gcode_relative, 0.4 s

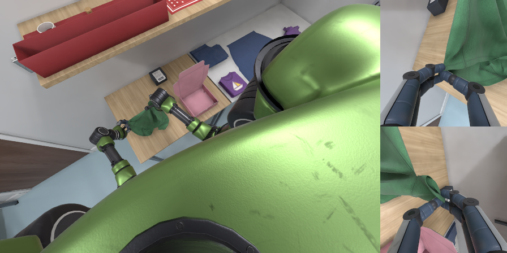R 574 -74 1066, 82 5 -57, 57 -7 82, 0, tips 0 -7 145, 12 3 148, -12 0 146. L 574 172 963, 67 -38 -64, -73 -24 -64, 0, tips 0 1 140, 12 -5 144, -12 -6 144. Base. Camera 76 -29 1800, 26 -18 -95, -56 -83 0

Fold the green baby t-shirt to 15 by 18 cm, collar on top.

T1 G91 G1 X44.3 Y1.3 Z-34.7
T2 G91 G1 X37.9 Y2.2 Z-27.6 A0.5 B0.0 C-0.1 S0.0
